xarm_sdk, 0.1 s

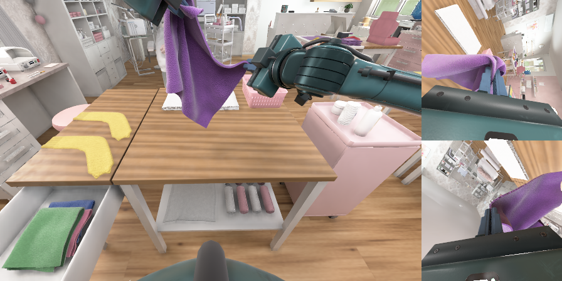R 566 -99 1152, 92 32 -22, -36 50 -79, 3. L 568 65 1268, 89 -24 -39, 19 -58 79, 7. Base. Head 0 40. Camera 114 0 1281, 77 0 -64, 0 -100 0
right.set_servo_cartesian([566.3, -99.5, 1152.3, -105.3, 35.0, -79.8])
right.set_gripper_position(20)
left.set_servo_cartesian([568.3, 65.4, 1267.8, 116.3, -27.7, 61.9])
left.set_gripper_position(55)
base.move(0.0, 0.0, 0.0)
head.move(0.1, 40.1)

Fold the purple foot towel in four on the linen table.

right.set_servo_cartesian([562.5, -103.7, 1153.8, -107.5, 30.8, -79.0])
right.set_gripper_position(3)
left.set_servo_cartesian([563.5, 72.6, 1254.2, 116.7, -20.8, 63.2])
left.set_gripper_position(47)
base.move(0.1, 0.1, 0.0)
